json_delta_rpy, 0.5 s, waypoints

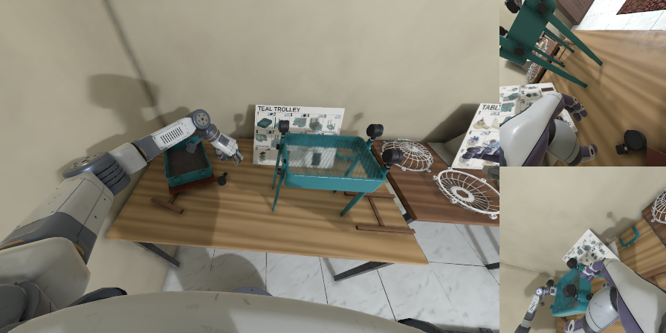R 425 -524 401, 0 100 0, 94 0 -34, 79, tips 15 0 124, 24 93 125, 6 94 126, -10 40 66, -22 39 60. L 621 138 136, 19 1 -98, 23 97 6, 49, tips 15 -15 125, 23 -79 125, 6 -78 125, -10 -40 66, -21 -39 60. Base. Head 5 49. Camera 128 6 679, 65 5 -76, 8 -100 0

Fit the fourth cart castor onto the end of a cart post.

{"right": {"position": {"x": 0.0, "y": 0.3, "z": 0.4}, "thumb": {"thumb_x": 0.1, "thumb_y": -0.8, "thumb_z": 0.0}, "index": {"index_x": -0.1, "index_y": 0.2, "index_z": -0.1}, "middle": {"middle_x": 0.0, "middle_y": 0.5, "middle_z": -0.1}, "ring": {"ring_x": 0.0, "ring_y": 0.0, "ring_z": 0.1}, "little": {"little_x": 0.1, "little_y": 0.4, "little_z": -0.1}}, "left": {"position": {"x": -23.5, "y": 39.3, "z": -44.0}, "rotation": {"roll": -1.3, "pitch": 5.9, "yaw": -33.2}, "thumb": {"thumb_x": 0.1, "thumb_y": 0.0, "thumb_z": 0.0}, "index": {"index_x": 0.0, "index_y": -0.1, "index_z": 0.0}, "middle": {"middle_x": 0.0, "middle_y": -0.3, "middle_z": -0.1}, "ring": {"ring_x": -0.1, "ring_y": 0.0, "ring_z": 0.3}, "little": {"little_x": 0.6, "little_y": 0.0, "little_z": -0.1}}, "base": {"forward": 0.0, "left": -0.1, "turn_left": 0.0}, "head": {"pan": 0.1, "tilt": 0.0}}
